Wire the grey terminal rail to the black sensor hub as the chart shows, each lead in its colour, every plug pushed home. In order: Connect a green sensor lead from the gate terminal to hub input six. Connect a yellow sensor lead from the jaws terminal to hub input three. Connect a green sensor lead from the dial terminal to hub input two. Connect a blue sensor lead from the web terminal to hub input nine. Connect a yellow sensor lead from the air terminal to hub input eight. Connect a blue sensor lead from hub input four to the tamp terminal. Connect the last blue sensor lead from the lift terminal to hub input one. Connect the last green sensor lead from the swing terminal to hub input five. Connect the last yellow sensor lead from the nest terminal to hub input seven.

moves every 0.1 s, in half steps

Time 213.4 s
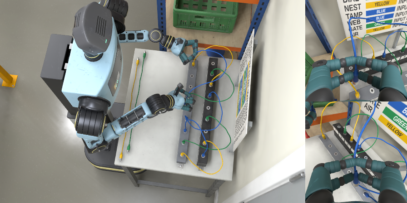C570 R522911404568563538563476427000t519495606i519505606m481510607r481488607e419896351 L535909453590523463460513410000t519504606i519495607m481489607r481510607e410887470

R515516588535492470500 L545494504489500491500
R514520587536492471500 L542496504490500493500
R511522583536490471500 L542500504490502493500
R511526583537490473500 L542502504489502495500
R512530581538490475500 L542506504489502495500
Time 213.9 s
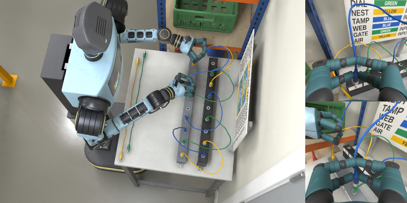C570 R527915425576534556564482425000t519495606i519505606m481510607r481488607e420896354 L546908454591514461460507409000t519504606i519495607m481489607r481510607e420891474

R512536578537490476500 L542512504489500495500
R511542573535490480500 L541518502489498495500
R512546563529488486500 L534524500490498497500
R510550552526488491500 L529530496490496497500
R510550537519488499500 L521536495493496498500
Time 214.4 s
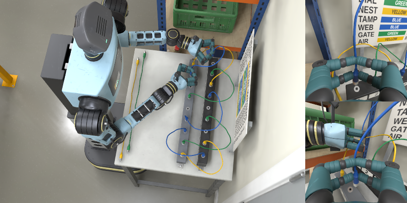C570 R530923443574507567568491427000t519495606i519505606m481510607r481488607e437896355 L556913454591508460460501408000t519504606i519495607m481489607r481510607e430895470

R507550527514488502500 L515538494494494499500
R506544515508490507500 L508538494
R504536509503490508500 L504532495498496501500
R502522503 L499520496
L499508498500498500500
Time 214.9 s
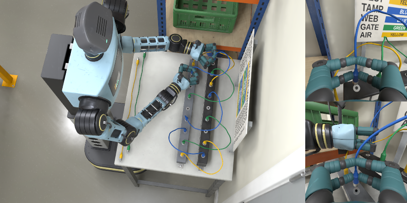C570 R531933447568505573573499432000t519495606i519505607m481510607r481488607e449893357 L558921453593506463463498407000t519504606i519495607m481489607r481510607e434896464

hold
hold
hold
hold
hold
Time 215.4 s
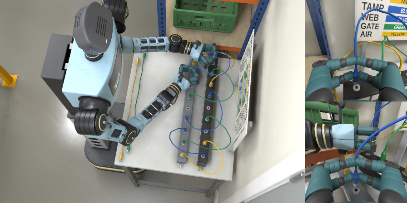C570 R531933447568505573573499432000t519495606i519505607m481510607r481488607e450893357 L558921453593506463463498407000t519504606i519495607m481489607r481510607e434896464

R498498497
hold
hold
hold
hold
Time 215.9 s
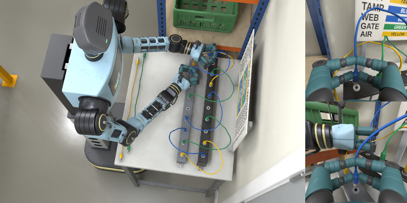C570 R531933447568505573573499432000t519495606i519505607m481510607r481488607e449893357 L558921453593506463463498407000t519504606i519495607m481489607r481510607e434896464

hold
hold
hold
hold
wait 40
R497506500 L496504495
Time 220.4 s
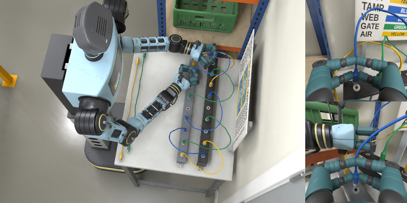C570 R531933447568505573573499432000t519495606i519505607m481510607r481488607e449893357 L558921453593506463463498407000t519504606i519495607m481489607r481510607e434896464

R496512498 L495510494500500497500
R496514498 L496512495
R499512498 L496510498
R500508500 L497508500
R497508500501500502500 L497510500
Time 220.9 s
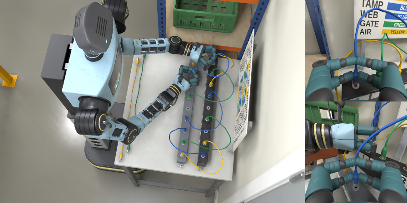C570 R531936447568505573573499432000t519495606i519505607m481510607r481488607e451892358 L558924453593505463463499407000t519504606i519495607m481489607r481510607e435896462

R497510500 L497510500
R498510497 L497508500
L497506500m500520482
hold
hold
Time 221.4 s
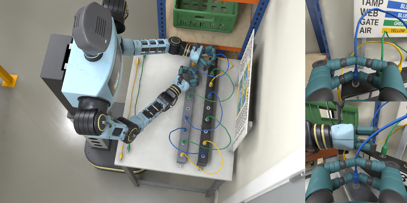C570 R531937447568505573573500432000t519495606i519505607m481510607r481488607e452892359 L558925453593505463463499407000t519504606i519495607m481489607r481511607e436896461

Lm500520481
hold
R497504500
hold
Re510498497
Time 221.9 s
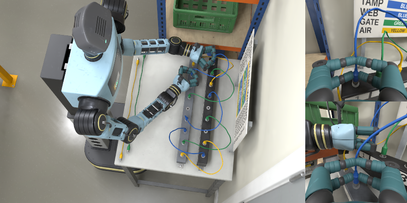C570 R531937447568505573573500432000t519495606i519505607m481510607r481488607e451892359 L558925453593505463463499407000t519504606i519495607m481489607r481511607e436896461

Re519494491
Re525492490
Re525492490
R499508498 L499506498
R499510498 L497510500
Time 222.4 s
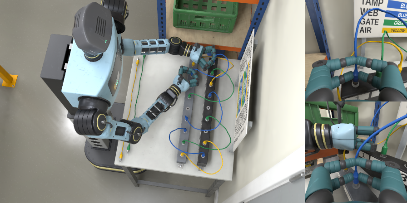C570 R531937447568505573573500432000t519495606i519505607m481510607r481488607e456890357 L558925452593505463463499407000t519504606i519495607m481489607r481510607e436896461

R499514498 L498514501
R499516498 L498516501
R499518498 L500518500
R499518498 L500518500
Lr500480481
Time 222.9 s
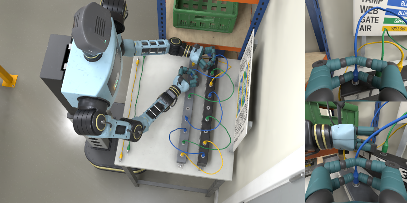C570 R531939447568505573573499432000t519495606i519505607m481510607r481489607e457889359 L558927452593505463463499407000t519504606i519495607m481489607r481510607e437896461

hold
hold
hold
hold
R499506498 L500506500
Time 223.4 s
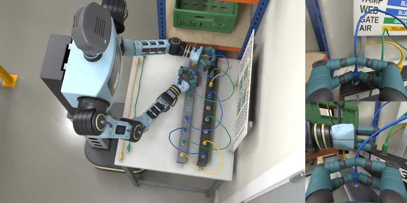C570 R531939447568505573574499432000t519495606i519505607m481511607r481489607e457889359 L558927452593505463463499407000t519504606i519495607m481489607r481510607e437896461

R499502498m500480482 L500504500
Rt500507494i500488488m500485488r500515488 L498502501t500494494i500512488m500515488r500485488
Rt500496500i500501498m500497497r500504497 Lt500505500i500499497m500504497r500497497
Rt500488503i500512502m500506502r500495502 Lt500513503i500489502m500495502r500506502
Rt500487503i500513502m500508502r500493502 Lt500514503i500487502m500493502r500508502
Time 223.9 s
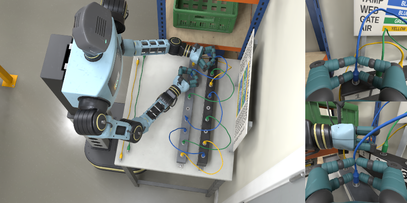C570 R531939447568506573573500432005t519488607i519510607m481513608r481486608e456890358 L558927453593505463463499407006t519512608i519490607m481486608r481513608e437896461

Rt500488503i500513502m500508502r500493502 Lt500512503i500487503m500493502r500508502
Rt500494501i500506501m500505501 Lt500504501i500494501r500505501
Rt500499500m500501500r500499500 Lm500499500r500501500
R493496498 L494498499t500498500
R487494489t500502500 L484494502i500501500
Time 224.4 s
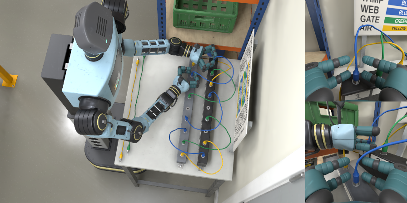C570 R531939447568505573573500432022t519481609i519519609m481519609r481481609e456890358 L558927453593505463463499407021t519518609i519481609m481481609r481519609e436896460

R477490479499502498500 L470488507501500502500
R466478473499506498500 L455474510504502505500
R455466466498508497500 L442460512506504505500
R442458458492508496500 L430452506511508509500
R430456447484506495500 L421452500518510511500
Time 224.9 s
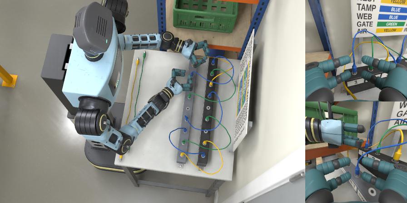C570 R522933439571508570570496429021t519482609i519519609m481518609r481482609e444895348 L546920455591513461461502408019t519518609i519482609m481482609r481518609e424893466

R420464434475500496500 L416466494523510511500
R413474425468494496500 L411482490527512510500
R410486417464488494500 L412498488529512509500
R408492414462486495500 L412508488529512509500
R409498413462486498500 L414516491530512510500
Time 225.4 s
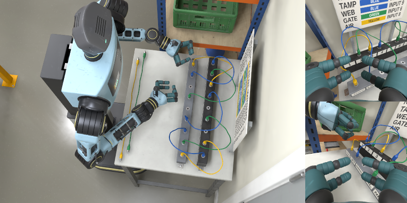C570 R502929422567525570574476438021t519482609i519519609m481518609r481482609e415894334 L526918453586529459453518414019t519518609i519482609m481482609r481518609e406884475

R412502413461486501500 L416518494529516513500
R419506413461488504500 L421522500527520517500
R428510414460492509500 L426524504527524520500
R437514420463494514500 L434526508525526524500
R446516426466496518500e436456490 L442526512526526526500
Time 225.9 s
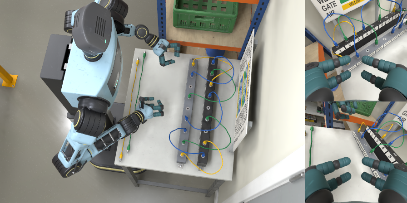C570 R484931402559550564581465453021t519482609i519519609m481518609r481482609e395882324 L508923454573550454436527428019t519518609i519482609m481482609r481518609e396874480

R455518431467498519500e448464496 L449526515524528527500
R462518434467500519500e458470501 L455526516524528527500
R467518438468500521500e468476501 L457526516523528525500
R469518441471500521500 L461524518523528525500
R473518446471500521500 L464524519525528524500
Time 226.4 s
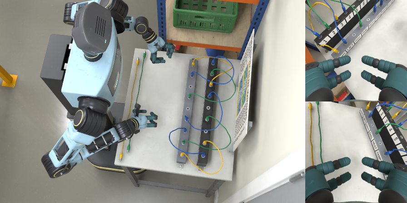C570 R475935387548572550587468463021t519482609i519519609m481518609r481482609e386875322 L497930457551571452417525449019t519518609i519482609m481482609r481518609e396870488

R476518446471500521500 L466524518525528524500
R477520448471500521500 L467522519526528523500
R478520449472500523500 L467522519528528522500
R475520452472500523500 L467524519529528519500
R475520452472498523500 L466526518529528519500
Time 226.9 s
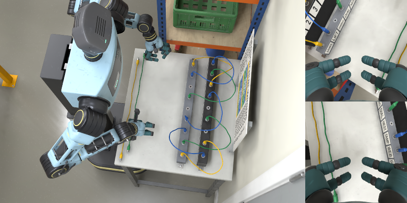C570 R469939376535588533592475470021t519482609i519519609m481518609r481482609e385874322 L489935462528587460405519474019t519518609i519482609m481482609r481518609e400870497

R471522454471498521500 L463526520530528518500
R470524455471496521500 L461526521530528518500
R467526455472496523500 L458530521531528515500
R465526456472494523500 L458532521532528514500
R462528461473494524500 L455534520532526514500
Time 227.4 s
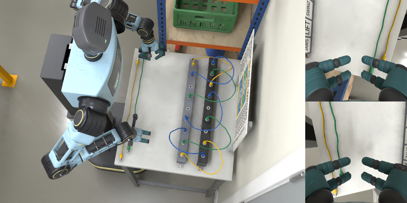C570 R461945365518597514596485478021t519482609i519519609m481518609r481482609e386874321 L479943467511597479401511499019t519518609i519482609m481482609r481518609e404869503

R459530463475494523500 L455534520531524512500
R460530472479494523500 L456534517528520512500
R462528478483494520500 L459532515523514511500
R466522488487494517500 L464528511519510509500
R474518492492496513500 L471522508513506508500
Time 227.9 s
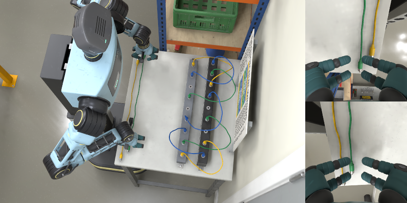C570 R452951359503600501599497484021t519482609i519519609m481518609r481482609e388876321 L470950472501600497401502513019t519518609i519482609m481482609r481518609e405868505

R483510497 L484514505
hold
hold
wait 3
R503502500 L502500499
hold
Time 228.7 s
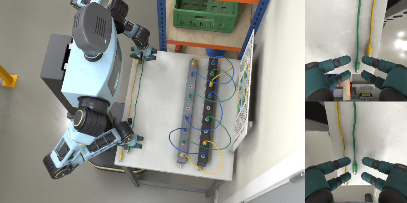C570 R451952359501600500599499484021t519482609i519519609m481518609r481482609e388876321 L468951472500600499401500514019t519518609i519482609m481482609r481518609e405869504

R503502500
hold
hold
hold
R500512500 L502514499503502500500
R500524503498500501500 L502528499
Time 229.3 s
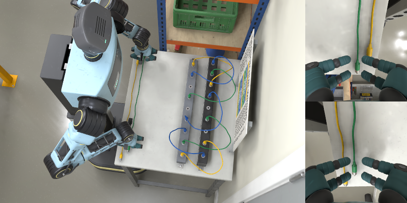C570 R451953359501600500599499484021t519482609i519519609m481518609r481482609e388876322 L468953472500600500401500515019t519518609i519482609m481482609r481518609e405869504

R500534503 L502536499
R501534502 L503536500
R503528500 L507528500
R506522498 L512518496
R509516499 L515512497
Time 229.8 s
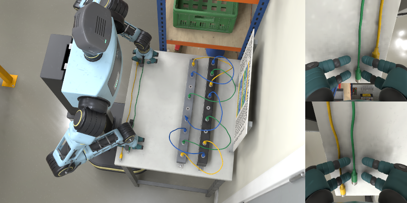C570 R452960360500600499599500484020t519482609i519519609m481518609r481482609e390879324 L470959472500600501401500515019t519518609i519482609m481482609r481518609e407873502

R510510497 L516510498
R509508499t500499500 L516508498
L516508498t500501500i500499500
Rt500499501m500501501
Rr500499501 L509508499i500498501m500499501
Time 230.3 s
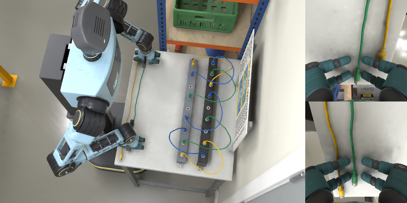C570 R452960360500600500599500485019t519482608i519517608m481517608r481482608e391880324 L472960471500600500401500515019t519518608i519483608m481483608r481518608e410875502

Ri500501502 Lt500501501
Rt500499502i500502502r500499502 Li500498502
Rm500502502 Lt500501502m500498502r500501502
L504508499500502500500i500497502
R503508498t500499502i500502502r500499502 L503508500500504500500m500497502
R502510499m500502502 L500510500500508500500i500497502m500497502
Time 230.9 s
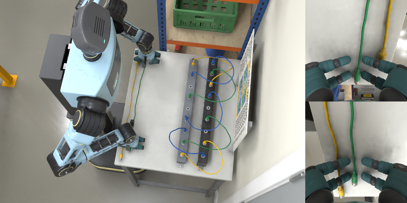C570 R452960360500600500599500485019t519482608i519517608m481518609r481482608e391880324 L472960471500600500401500516019t519518608i519482608m481483608r481518608e410875502

R500512497500502500500i500503502 L500512500500510500500t500501502
L497514500500510500500i500497502r500501502
R500514497t500498502m500502502 Li500498503m500497503
Rt500504502i500497502m500496502r500504502 Lt500496502i500503502m500503502r500496502
Rt500504501i500496501m500496501r500504501 Lt500496501i500504501m500504501r500496501
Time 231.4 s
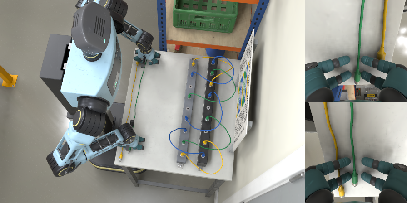C570 R452960360501600500599499484019t519483609i519518609m481518609r481483608e390879324 L472960471500600500402500521019t519516608i519481608m481482608r481517608e410874503

Rt500504501m500496501r500504501 Lt500496501i500504501r500496501
Rt500504501i500496501m500496501r500504501 Lt500496501i500504501m500504501r500496501
Rt500504501i500496501m500496501r500502501 Lt500496501i500504501m500504501r500496501
Rt500504501i500496501m500501501r500499501 Lt500496501i500504501m500499501r500501501
Rt500504501i500496501 Lt500496501i500504501
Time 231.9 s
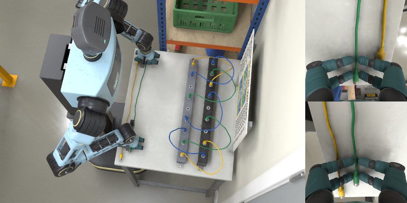C570 R452960360501600500599499484004t519491608i519511608m481513608r481487608e390879324 L472960471500600500402500521004t519509608i519488608m481487608r481512608e410874503

Rt500504501i500496501 Lt500496501i500504501
Rt500504502i500496502 Lt500497502i500503502r500502502
Lt500497502i500503502
Rt500501499i500497498m500496499r500504499 Lt500499499i500503498m500503499r500497499
Rt500507494i500488490m500486491r500513491 Lt500493494i500512491m500513492r500487492
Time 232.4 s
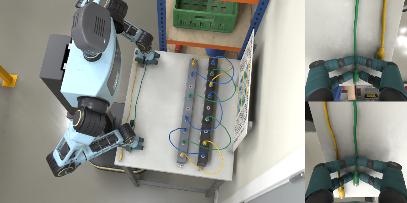C570 R452960360501600500599499484000t519494608i519508608m481514608r481487608e390879324 L472960471500600500402500521000t519505608i519491608m481486608r481513608e410874503

Rt500512488i500481481m500479482r500520482 Lt500488489i500519482m500520483r500480483
Rt500513488i500480480m500479481r500520481 Lt500487488i500520481m500520482r500480482
R499506498t500512490i500481482m500480483r500520483 L500508500t500488490i500518483r500481483
R498500501 L500502500
R498492501i500482483 L500492497m500519484r500481484
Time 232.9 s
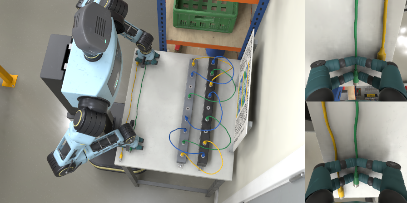C570 R452960360500600499599500484000t519495606i519506606m481511606r481489606e390880324 L472961471500600500402500521000t519504606i519493606m481489606r481511606e410874503

R500482503 L500482497
R500474503i500482482 L499474496i500518483r500481483
R501474504m500480482r500520482 L498474497m500520483
R500478503 L499478496m500520482
R501486502 L500486497
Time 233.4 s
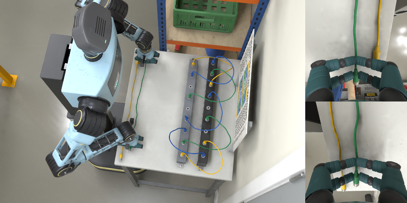C570 R452955360500600500599500484000t519495606i519506606m481511607r481489607e389879323 L472955470500600500402500521000t519504606i519493606m481489607r481511607e409873504

hold
Rr500520481 Lt500488489
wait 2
R504494499506502501500 L504492495496498501500
R508486497512504499500 L509484491491496501500
R514474495520506497500 L517472485487492502500
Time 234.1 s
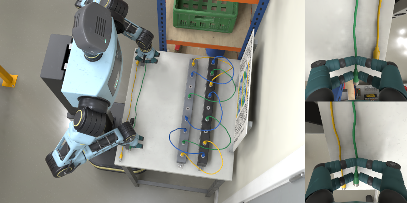C570 R453954360500600503598500483000t519495606i519506607m481511607r481489607e389878323 L472953469500600498402500520000t519504606i519493606m481489607r481511607e409873504

R519464491528508494500 L523462481482488503500
R527456493536510491500 L531452475478484504500
R534450492539512489500 L538446470475480503500
R540448493539514486500 L545444467474478502500
R544446495541516485500 L550444466474476499500
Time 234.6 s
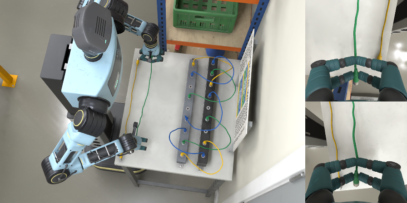C570 R459943359508595529597499475000t519495606i519506606m481511607r481489607e387871315 L479943463499598481400500507000t519504606i519493606m481489607r481511607e411875503

R548448497540516483500 L555446467476474498500
R553450498540516483500 L557448466478470496500
R557452500537516480500 L561450465479468495500e521536460
R562452504538518477500 L567452463482466493500
R567454508537518476500 L573456461486464491500
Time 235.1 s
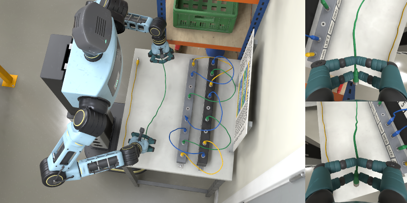C570 R472931360526580554592495462000t519495606i519506606m481511607r481489607e386868313 L493930455508593465401502483000t519504606i519493606m481489607r481511607e416883496

R573456511534520475500 L578458461487460489500
R579460517531520475500 L581462461490458490500
R581464520530520473500 L582466463492456489500
R581466523527520473500 L579470462492456489500
R582468527526522474500 L576472465489456485500
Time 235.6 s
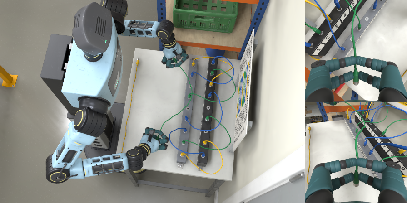C570 R490921364549558565584489447000t519495606i519506606m481511607r481489607e389875318 L512922446527589464413507452000t519504606i519494606m481489607r481511607e425891484

R581470530524524475500 L569476465488458484500
R581472533522526476500 L561480468486460481500r500480482
R579474537521528477500 L550484471482464479500
R577478538520528480500 L543488474480466475500
R575480542520528480500 L534492478480468473500
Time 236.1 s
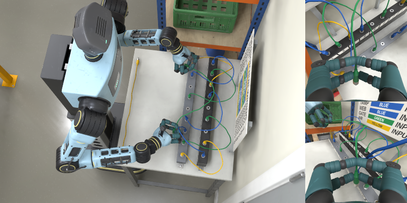C570 R510915370570536561569487429000t519495606i519506606m481511607r481489607e395885330 L526917438550579465433510427000t519503606i519494606m481489607r481511607e427894472

R572482541519530481500 L525496480479470471500
R569486544517532485500 L517500483479474468500r500480481
R565488545516532488500 L511504485478476466500
R561490547515532489500 L505508486479478464500
R560492545513532488500e533514590 L499510488479480464500
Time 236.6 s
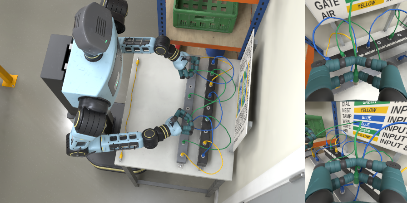C570 R526911379586519546549491413000t519495606i519506606m481511607r481489607e403892347 L532917434573559466452509413000t519503606i519494606m481489607r481511607e416890464

R557496545512532489500 L495514489480480463500
R556498546512532489500 L493518490480480463500
R557502548511532492500 L493522490482480461500
R557506548510532490500 L493526488482480461500
R554516547509532491500 L492534489485480462500
